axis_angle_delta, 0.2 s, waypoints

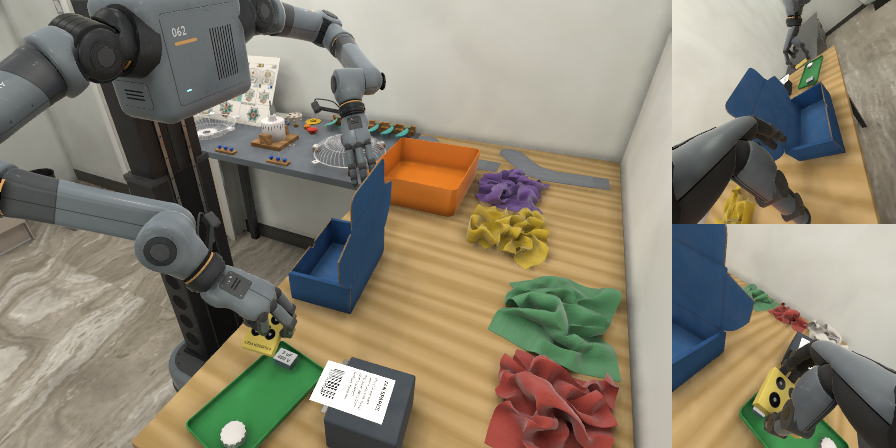R 471 -324 118, -1 22 -98, 99 13 2, 54, tips 16 9 124, 27 80 125, 6 80 125, -13 42 57. L 408 146 174, 14 1 -99, -55 83 -7, 93, tips 16 8 123, 29 -101 125, 6 -102 125, -17 -101 122. Base. Camera 828 -689 639, -42 72 -55, 88 48 -4

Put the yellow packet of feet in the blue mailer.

right position: -1.0 4.7 0.0; rotation: -0.23 -0.10 0.97 5.3; gripper: 3.9; thumb: 0.1 1.7 -0.1; index: -0.1 -0.7 -0.1; middle: 0.0 -0.8 -0.1; ring: 0.0 0.0 0.0
left position: 0.0 0.0 0.0; gripper: 9.3; thumb: 0.0 0.0 0.0; index: 0.0 0.0 0.0; middle: 0.0 0.0 0.0; ring: 0.0 0.0 0.0
base: 0.0 0.0 0.0
